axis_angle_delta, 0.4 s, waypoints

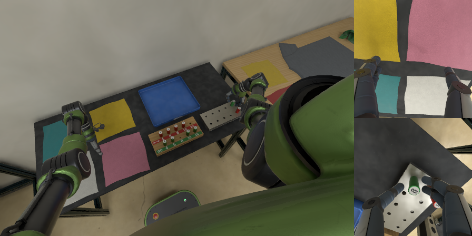R 503 -634 72, 0 0 -100, -78 -62 0, 36, tips 0 -27 146, 12 26 146, -12 26 147. L 600 220 85, 0 0 -100, -100 0 0, 126, tips 0 75 145, 12 -74 147, -12 -74 147. Base. Camera 96 -31 945, 45 -22 -86, -43 -90 0

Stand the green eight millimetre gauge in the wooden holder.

right position: 0.0 0.2 0.1; gripper: 3.5; thumb: 0.0 0.0 0.0; index: 0.0 0.1 0.0; middle: 0.0 0.0 0.0
left position: 0.0 0.0 0.0
base: 0.0 0.0 0.0
